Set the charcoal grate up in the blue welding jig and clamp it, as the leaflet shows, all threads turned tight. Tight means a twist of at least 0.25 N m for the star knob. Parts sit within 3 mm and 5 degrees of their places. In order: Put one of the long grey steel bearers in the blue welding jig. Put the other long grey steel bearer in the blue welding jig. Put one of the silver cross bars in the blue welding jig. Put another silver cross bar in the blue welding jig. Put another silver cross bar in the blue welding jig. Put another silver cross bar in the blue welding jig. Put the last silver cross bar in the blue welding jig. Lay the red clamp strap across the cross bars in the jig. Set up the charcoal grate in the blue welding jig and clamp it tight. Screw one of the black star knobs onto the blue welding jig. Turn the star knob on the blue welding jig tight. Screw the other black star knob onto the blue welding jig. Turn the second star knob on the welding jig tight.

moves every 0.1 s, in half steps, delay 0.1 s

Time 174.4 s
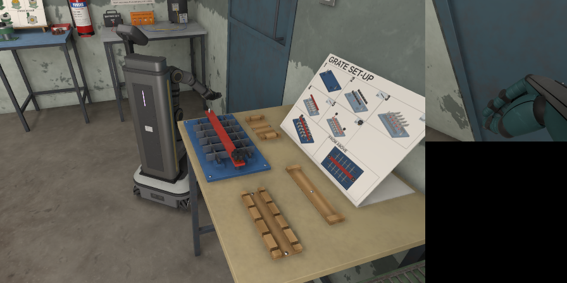C536 R509729720475564572595500533000t513534604i520544606m505543606e448652637

Rt502519492i497491496m499490495
Rt501511496i499494498m499494497
Rt500502500i500498500m500498500
hold
Rt500502499m500499499
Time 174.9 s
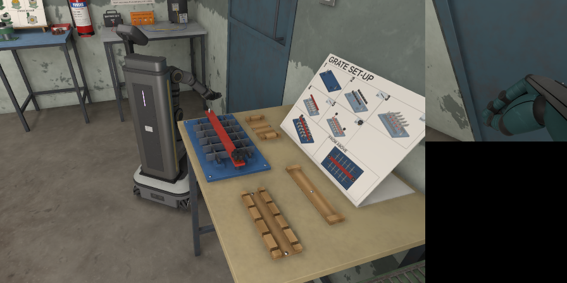C536 R509729720475564572595500533000t513537604i520542606m505541605e448652637

Rt500502499m499500499
hold
Rt500504499m500499500
R501500501500502500500
R507502501500508503500t500497500i501505501m501505501
R513502501500514506500t500481502i503517502m500517502
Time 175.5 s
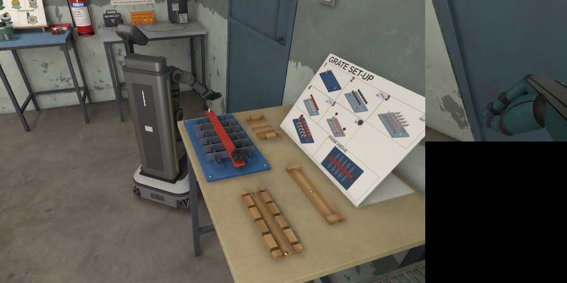C536 R509729720476564572595500532000t513536604i520542606m505542606e448652637

R520506499499524510500t500471501i500529500m501532501
R524508497498530514500t500472499i500524499m500525499
R524512495497536519500t500483499i498513499m500517498
R522516493498538523500t500492499i499508499
R517520494497538524500
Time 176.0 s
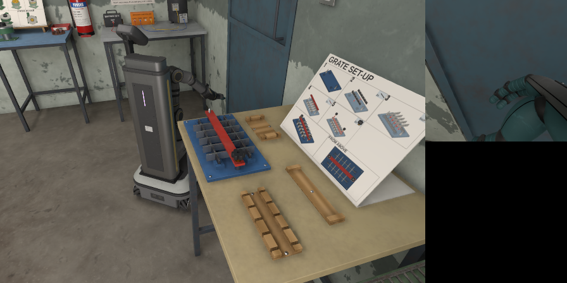C536 R514731719485563576599510511052t513507605i521570606m506573606e448652638

R512522492497538524500
R505522491496536526500
R498524490496536529500
R491528489496534531500
R484530491494532533500
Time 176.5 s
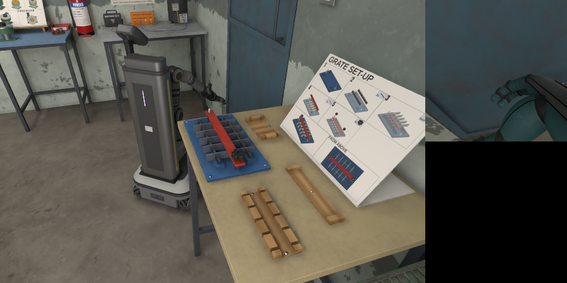C536 R516736717494563577594531482057t513505605i520574606m506574605e449653640

R477530493495530536500
R470528494495528536500
R463528496496526537500
R457528499496524537500
R453526501496522537500
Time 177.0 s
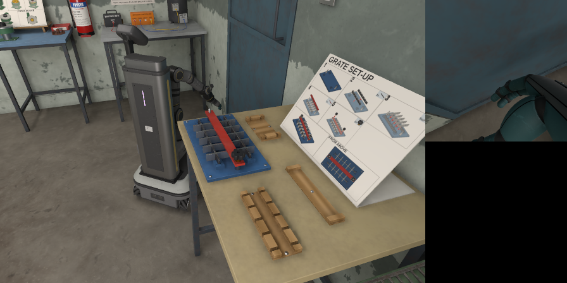C536 R509743715494564577575553461057t513505605i520574606m506574605e449653642

R452522502495520536500
R458518502496516531500
R468512503497512524500
R480508501499506516500
hold
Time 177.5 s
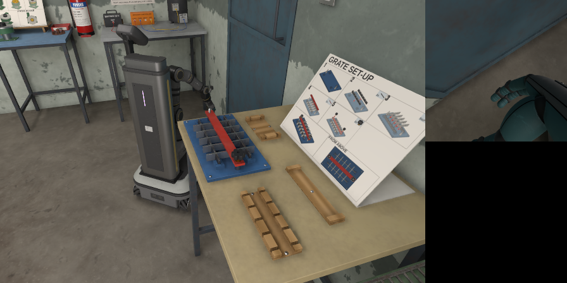C536 R500747716489564576554568450057t513505605i520574606m506574605e449653643

hold
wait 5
R501500499
hold
hold
hold
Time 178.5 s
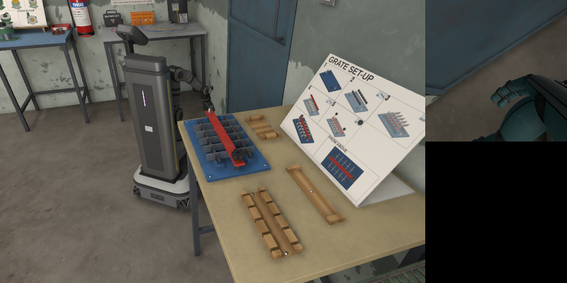C536 R499747716488564576553569450057t513505605i520574606m506574605e449653644

hold
R501508501e503508500
R501522501e503522500
R500534500e501534499
R499532501e499534499
R500518500e499522499
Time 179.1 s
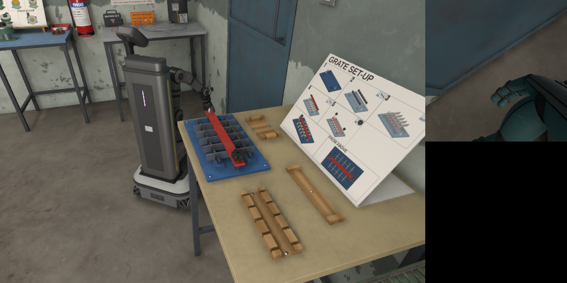C536 R499751716488564576553569450057t513505605i520574606m506574605e449656644

hold
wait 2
R500502500
hold
R501502501
R508504510498496496500
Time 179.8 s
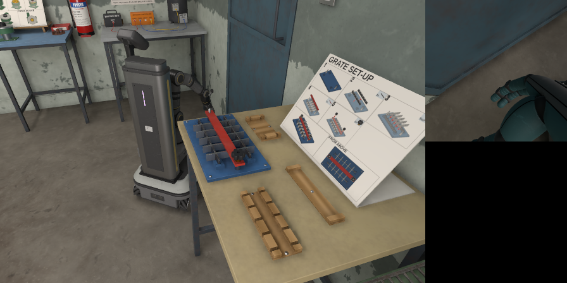C536 R499753716488564576553569450057t513505605i520574606m506574605e449659643

R515510522498490490500
R524518536498482482500
R532524545497476476500
R535530554499470472500
R534534558497468470500
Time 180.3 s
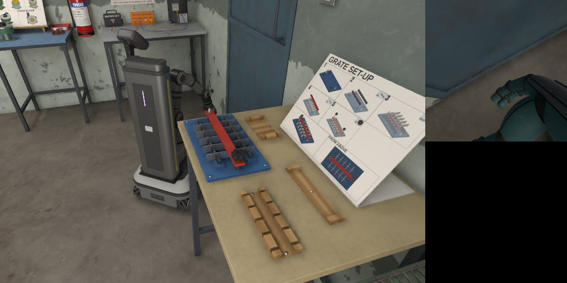C536 R503756721487566574563563455057t513505605i520574606m506574605e452661650

R530538562499466472500
R526540564499464472500
R521542563500464473500
R514546562502462474500
R507550563503462476500
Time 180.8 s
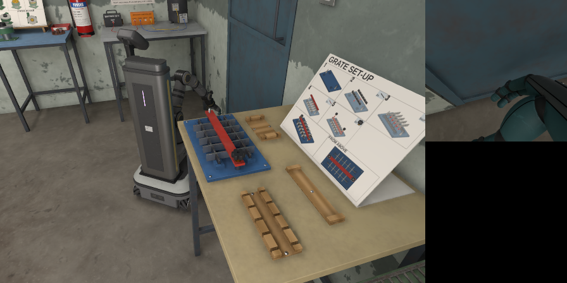C536 R509765735483571569585546475057t513505605i520574606m506574605e458667664

R501554561503460479500
R494556560503460479500
R487558556505460480500
R480562555505458483500e523554546
R473566551505458486500e525558541
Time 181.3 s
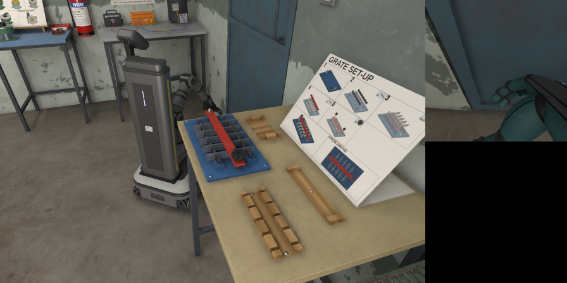C536 R509777749474573563595530504057t513505605i520574606m506574605e465678675

R467570545506456487500
R462570541506456487500
R456572536508456488500
R449572529508456491500
R441572517510456495500
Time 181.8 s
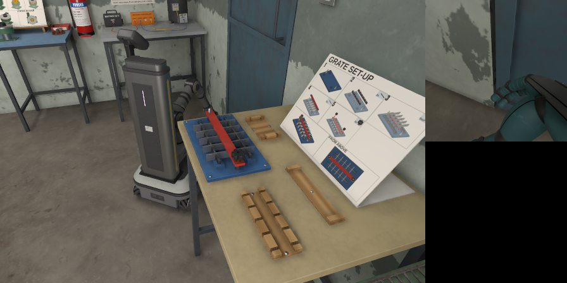C536 R501793759462574555591519538057t513505605i520574606m506574605e471691683

R435568506511456499500
R427562491513456504500
R421558477513458506500
R418554468513458509500
R416554464513458509500e513552506
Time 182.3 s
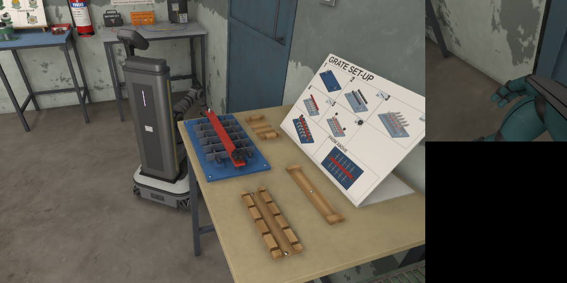C536 R485808759445570545573514567057t513505605i520574606m506574605e477705686

R413552464513456509500e505554510
R413552464513456509500
R413552464513456509500
R415552466513458506500
R415552466513458506500
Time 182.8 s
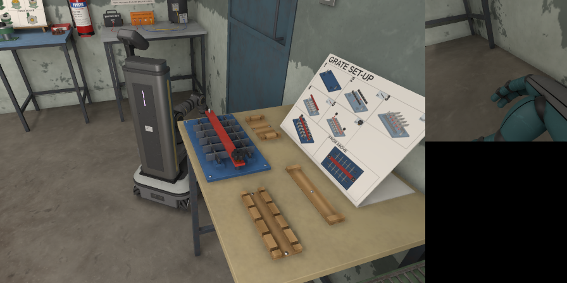C536 R465820751427562530545509589057t513505605i520574606m506574605e478718688

R418552466513458506500
R425562470512462505500
R437572475510468504500
R461578483506480503500
R481572491
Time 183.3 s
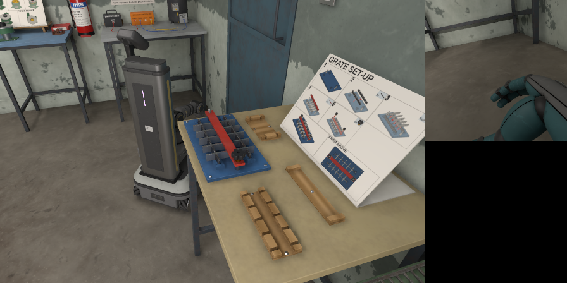C536 R446834743418557512515501599057t513505605i520574606m506574605e474735689

R494548497
hold
R500506500501500499500
hold
hold
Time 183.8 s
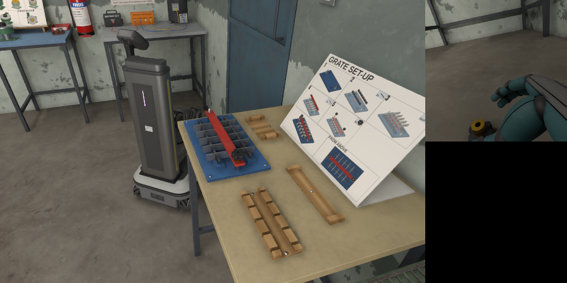C536 R444844742418556509511500599057t513505605i520574606m506574605e472746687

R489510503504500498500
R478522504507500498500
R469532504508500497500
R473532503
R479530502504500498500
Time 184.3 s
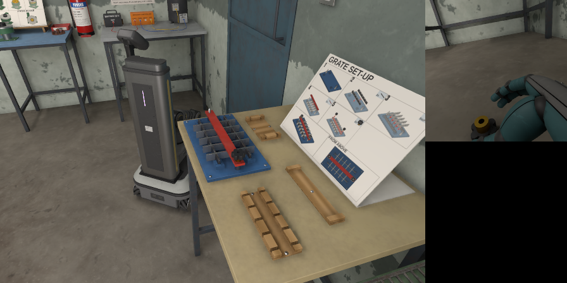C536 R441847742418557510510496599057t513505605i520574606m506574605e470750687

R487524502
R493516502
hold
hold
hold
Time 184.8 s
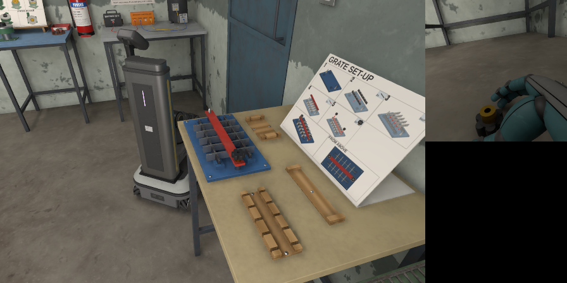C536 R438852743419557511510495599057t513505605i520574606m506574605e467756685

R500502500t500502500i500499500m500497500
Rt500504500i500497500m500495500
hold
R500500500t500503500i500497500m500495500
Rt500503500i500496500m500495500
Rt500503500m500495500
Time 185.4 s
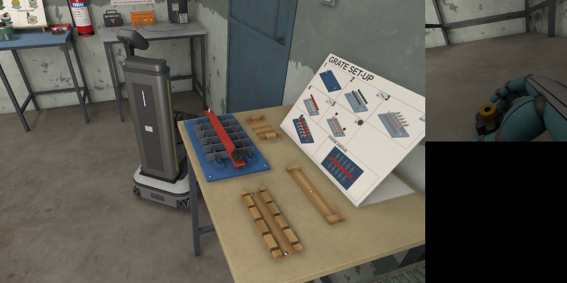C536 R438853743419557511510495599049t513508605i520571606m506570605e467757684

Rt500504500i500496500m500495500
Rt500504500i500495500m500495500
Rt500504500i500495500m500494500
Rt500504500i500494500m500494500
Rt500504500i500494500m500494500
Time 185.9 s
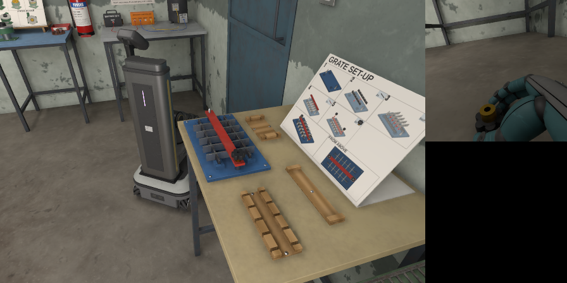C536 R438853743419557512510495599038t513513605i520565606m506562606e467757684

Rt499505500i500494500m500494500
Rt499502500i500493500m499494500
Rt500505499i499497499m499497499
R499492499t501512497i499495498m499495497
R499480499t502519496i499493498m499492496
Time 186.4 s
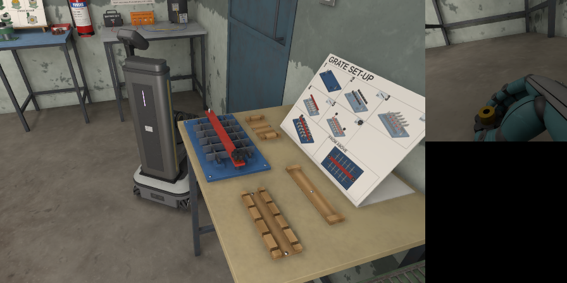C536 R438853743419557512510494599030t513515605i520558606m506558607e467757684

R500466500t502518495i499492498m500491496
R500462500t500512498i499496499m500491497
R500472500t500511498
Rm500490497
hold
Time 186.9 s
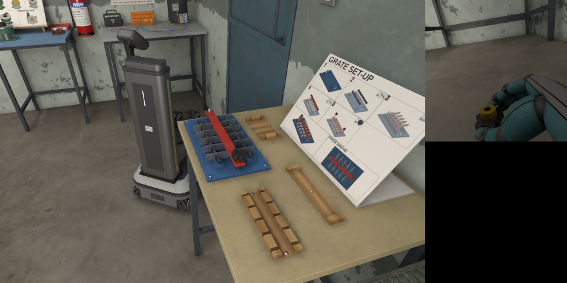C536 R437847743419557512510495599026t514519604i520557605m505559606e469750687

hold
hold
Re519504488
Re539508476
Re551512462
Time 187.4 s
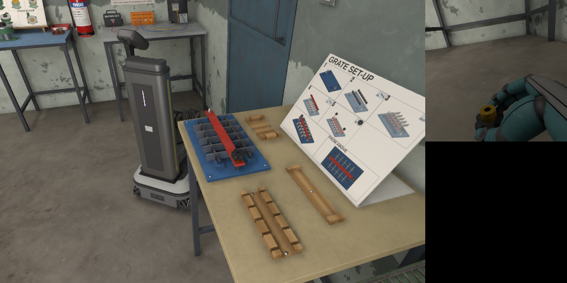C536 R437847743419557511510495599026t514518604i520556605m505558606e470749687

Re548516460
Rt499513497e543518456
R503498500498500496500t499512497e537510466
R507496498497500489500e529492480
R511494497495500479500
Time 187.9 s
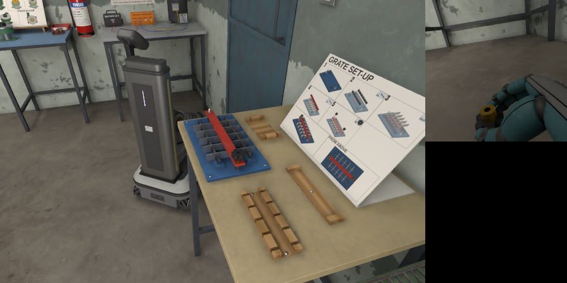C536 R437847743419558511510495599026t513518604i520556605m505558606e480753678

R514494494493500469500
R515494492491500462500
R517494491490500458500
R515492489490500458500t500513497i500496499m500490496
R515492487487500458500
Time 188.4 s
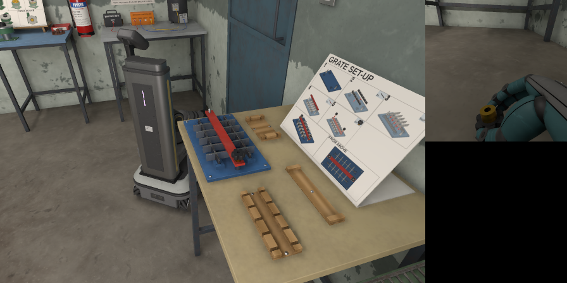C536 R441846741436576508510498599026t513518604i520556605m505558606e487745676

R513494485487498458500
R516496488487498455500t499511498
R519496491489500455500t500513497
R520494493489502455500t500515497i499495499m499489496
R520496493489502455500t501517496m499488495
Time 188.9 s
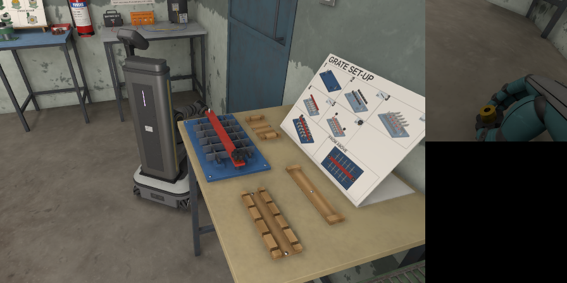C536 R445846738464593500510504599026t512518604i520556605m506558606e480730687

R520496493488502454500i499494499
R520496493488500454500
R520496493491500454500
R518500492491500454500
R518500492491502454500
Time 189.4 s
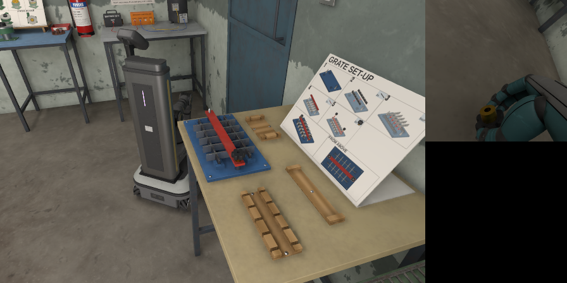C536 R451845735497600491513509599026t513519604i520556605m505558606e454720698

R520502493489502455500
R520502493489500455500
R518504492488500454500
R518504492489500452500
R517502494491500457500e352588422
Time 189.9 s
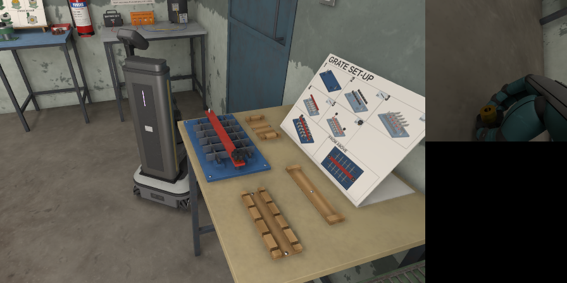C536 R457846732531593482518513598025t513519604i520555605m505558606e424724696

R511500499495498463500e399576432
R507502501496498469500e463542469
R511504497493498466500
R518508489490502461500t499511498i499498499m501490496
R518512489488502457500
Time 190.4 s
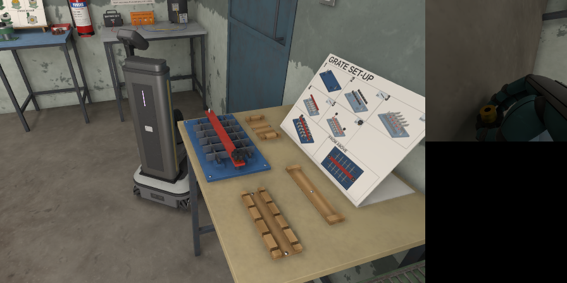C536 R460847731556579477521513597025t513519604i520555605m505558606e406736687

R517516491488502457500
R510520495490500464500m500491496
R506524497493500475500
R500520497
hold
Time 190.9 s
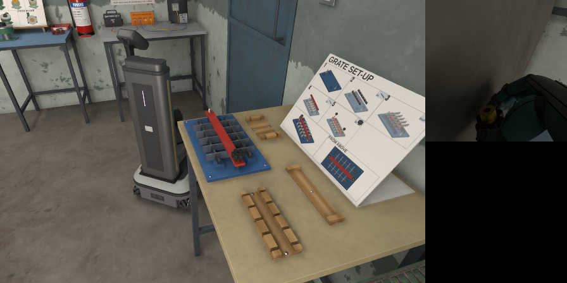C536 R464850729577557470526514595026t512518604i520556605m506558605e414745689

hold
hold
Rt501511498m499491497
Rt501505499i500499500m500495499
Rt500499500i500501500m501500500
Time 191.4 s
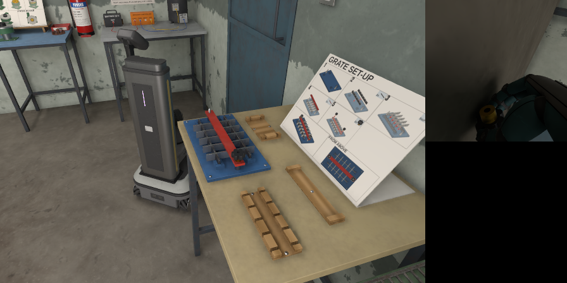C536 R464851729578556470526514595027t512518604i520556605m506558605e415747688

Rm500501500
Rt499498500i500502500m500502500
Rt500498500i500503500m500502500
Rt500496500i500504500m500503500
Rt500492500i500511500m500509499
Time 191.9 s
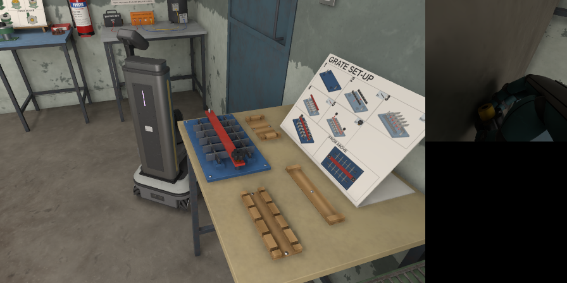C536 R464851729578556470526514595032t512515604i520558605m506561606e415747688

Rt500488500i500515500m500513499
Rt500491500
hold
Ri500503500m499502500
hold
R499484501
